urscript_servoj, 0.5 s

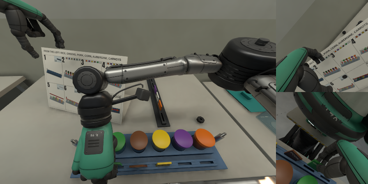R joints 107 11 -92 112 135 -82 -84, 206 62 107, -2 0 -100, -100 -3 2, 0, tips 15 39 124, 23 54 125, 5 53 125, -10 42 56, -22 42 51. L joints 90 63 -38 110 83 -100 25, 478 270 309, 0 1 -100, -96 27 0, 70, tips 14 -4 124, 23 -89 125, 6 -89 125, -10 -40 66, -21 -39 60. Torso joints 211. Base. Head -2 34. Camera 159 -3 414, 72 -3 -69, -4 -100 1
servoj([1.8627, 0.1907, -1.5999, 1.9562, 2.3479, -1.4309, -1.4745]) # right
rq_move(255) # right
set_thumb([0.015, 0.039, 0.124]) # right
set_index([0.023, 0.054, 0.125]) # right
set_middle([0.005, 0.053, 0.125]) # right
set_ring([-0.010, 0.042, 0.056]) # right
set_little([-0.022, 0.042, 0.051]) # right
servoj([1.5779, 1.0999, -0.6578, 1.9139, 1.4438, -1.7534, 0.4310]) # left
rq_move(68) # left
set_thumb([0.014, -0.004, 0.124]) # left
set_index([0.023, -0.089, 0.125]) # left
set_middle([0.006, -0.089, 0.125]) # left
set_ring([-0.010, -0.040, 0.066]) # left
set_little([-0.021, -0.039, 0.060]) # left
set_torso([0.211])
set_base([0.000, 0.000, 0.0000])
set_head([-0.0402, 0.6020])

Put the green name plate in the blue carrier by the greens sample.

servoj([1.7808, 0.1646, -1.6573, 1.9115, 2.3040, -1.4490, -1.5444]) # right
set_thumb([0.015, 0.056, 0.118]) # right
set_index([0.022, 0.046, 0.122]) # right
set_middle([0.006, 0.044, 0.121]) # right
set_little([-0.021, 0.041, 0.052]) # right
set_thumb([0.015, -0.003, 0.124]) # left
set_ring([-0.010, -0.040, 0.065]) # left
set_base([0.000, 0.000, -0.0003])
set_head([-0.0375, 0.5997])
